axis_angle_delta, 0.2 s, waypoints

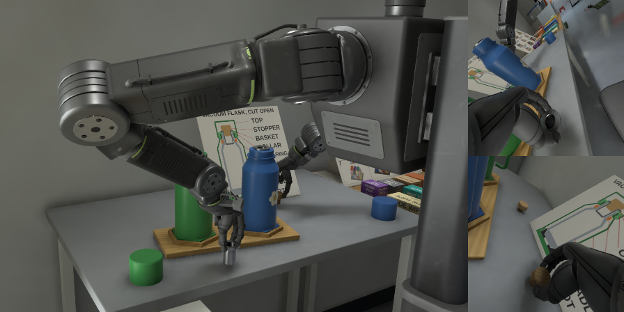R 521 -200 45, 1 0 -100, 87 49 1, 28, tips 13 18 104, 20 59 105, 5 59 105, -8 34 53, -18 33 48. L 315 144 60, 0 0 -100, -37 93 0, 36, tips 13 -15 104, 20 -63 106, 5 -63 106, -8 -34 53, -17 -33 48. Base. Camera -402 738 501, 74 -62 -26, -63 -77 3

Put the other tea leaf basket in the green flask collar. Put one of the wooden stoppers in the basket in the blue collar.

right position: -1.0 1.7 6.0; rotation: 0.00 0.04 1.00 1.5; gripper: 1.3; thumb: 0.1 1.5 -0.4; index: -0.1 -0.8 -0.2; middle: 0.0 -0.8 -0.2; ring: 0.0 0.0 -0.2; little: 0.0 0.0 -0.2
left position: 1.7 -0.1 6.6; rotation: 0.29 -0.58 -0.76 0.1; gripper: 2.0; thumb: 0.1 -1.5 -0.3; index: -0.1 1.0 -0.2; middle: 0.0 1.0 -0.3; ring: 0.0 0.0 -0.2; little: 0.1 0.0 -0.2
base: 0.0 0.0 0.0
